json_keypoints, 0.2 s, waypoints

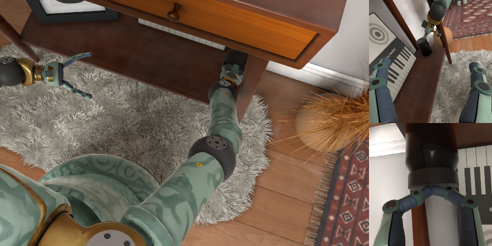R 571 -248 108, 72 -8 -69, 12 99 0, 0, tips 0 -2 90, 0 5 90. L 381 81 249, 34 -92 -20, -88 -24 -40, 83, tips 0 50 96, 0 -49 97. Camera 201 -220 998, 19 6 -98, 33 -94 0
{"right": {"points": [484.6, -237.9, 190.7, 570.0, -257.9, 108.1, 572.3, -238.1, 108.1], "thumb": [0.0, -2.3, 89.8], "index": [0.0, 4.6, 90.2]}, "left": {"points": [339.7, 191.0, 272.2, 335.2, 68.1, 228.0, 426.3, 93.3, 269.3], "thumb": [0.0, 49.7, 96.4], "index": [0.0, -49.3, 96.7]}}

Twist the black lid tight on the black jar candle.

{"right": {"points": [484.8, -230.5, 189.6, 568.9, -263.9, 107.3, 574.0, -216.3, 107.1], "thumb": [0.0, -21.3, 96.8], "index": [0.0, 18.9, 96.5]}, "left": {"points": [337.8, 191.0, 272.3, 333.9, 68.1, 228.3, 424.8, 93.7, 269.8]}}
